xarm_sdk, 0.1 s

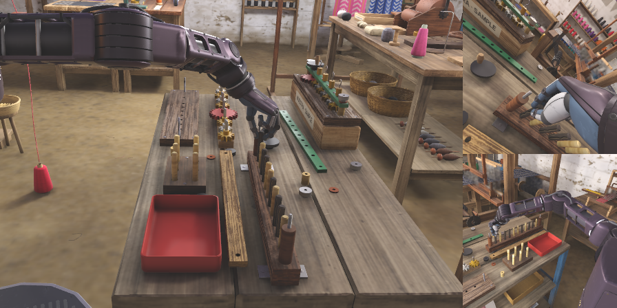R 647 -216 101, 0 0 -100, 94 -34 0, 3, tips 13 31 104, 20 43 105, 5 49 105, -8 34 51, -17 32 46. Base. Camera 218 -1013 482, 37 82 -43, 92 -39 5
arm.set_servo_cartesian([647.0, -215.8, 101.4, 180.0, -0.2, 70.4])
arm.set_gripper_position(28)
arm.move_thumb(13.0, 31.0, 104.0)
arm.move_index(19.7, 43.4, 104.8)
arm.move_middle(4.9, 49.1, 104.8)
arm.move_ring(-7.9, 33.6, 50.9)
arm.move_little(-17.1, 32.4, 45.8)
base.move(0.0, 0.0, 0.0)

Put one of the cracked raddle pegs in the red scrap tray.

arm.set_servo_cartesian([621.5, -218.7, 123.2, 181.1, 0.0, 70.4])
arm.set_gripper_position(0)
arm.move_thumb(13.9, 40.4, 101.0)
arm.move_index(18.9, 39.6, 103.5)
arm.move_middle(4.7, 44.1, 102.7)
arm.move_ring(-7.8, 33.6, 48.8)
arm.move_little(-17.1, 32.9, 44.0)
base.move(-0.1, 0.1, 0.0)
